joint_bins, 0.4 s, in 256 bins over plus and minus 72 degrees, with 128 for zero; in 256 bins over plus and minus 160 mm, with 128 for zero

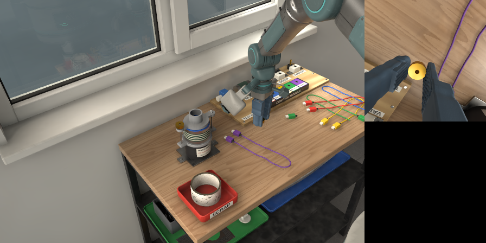R joints 21 63 77 0 40 -35, 644 -231 62, 0 1 -100, -25 97 1, 25. Torso joints 257. Camera 25 460 783, 67 -42 -61, -58 -81 -8

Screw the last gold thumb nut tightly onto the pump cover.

121 115 130 127 139 70 1 128
